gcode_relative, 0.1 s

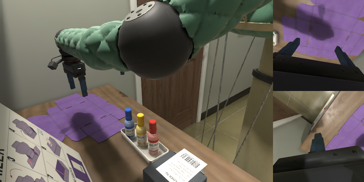R 570 -334 143, -1 0 -100, 27 96 0, 0. L 781 -122 158, 0 0 -100, 54 -84 0, 110. Base. Camera 626 597 451, -12 -90 -42, -98 17 -6

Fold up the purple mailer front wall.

T1 G91 G1 X-0.2 Y-0.3 Z-3.3 A0.0 B0.0 C0.0 S0.3
T2 G91 G1 X-0.3 Y0.2 Z-3.2
M100 (base) -0.2 -0.5 0.0
